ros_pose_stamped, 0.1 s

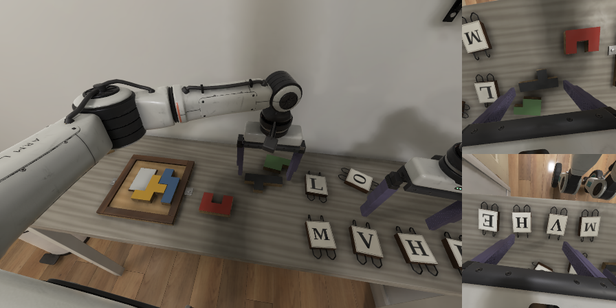R 427 -308 833, 0 0 -100, 0 100 0, 128. L 506 2 801, 0 0 -100, -10 100 0, 128. Base. Camera 147 18 1261, 66 15 -74, 23 -97 0
right_pose: {position: {x: 0.4269, y: -0.3078, z: 0.8334}, orientation: {x: 0.000, y: -1.000, z: 0.000, w: 0.000}}
right_gripper: {position: 0.1280}
left_pose: {position: {x: 0.5064, y: 0.0023, z: 0.8009}, orientation: {x: -0.048, y: 0.999, z: 0.001, w: 0.000}}
left_gripper: {position: 0.1280}
base: {forward: 0.0000, left: 0.0000, turn_left: 0.000}

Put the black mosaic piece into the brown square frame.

left_pose: {position: {x: 0.5054, y: 0.0021, z: 0.7989}, orientation: {x: -0.048, y: 0.999, z: 0.001, w: 0.000}}
base: {forward: -0.0002, left: 0.0000, turn_left: 0.000}
